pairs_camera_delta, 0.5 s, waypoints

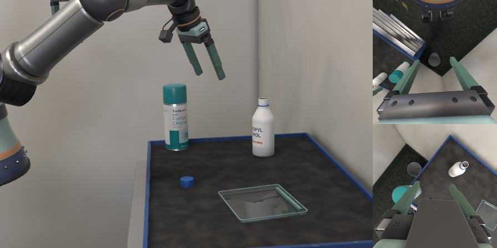R 59 -132 1368, 36 80 48, 60 20 -77, 80. L -321 -234 1455, 4 97 25, -75 -14 65, 80. Camera 429, -4 -97 -25

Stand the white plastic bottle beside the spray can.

R: position x=+96 y=+43 z=-29 rotation rx=-3.1 ry=+2.0 rz=+3.9 | L: position x=+0 y=+0 z=+0
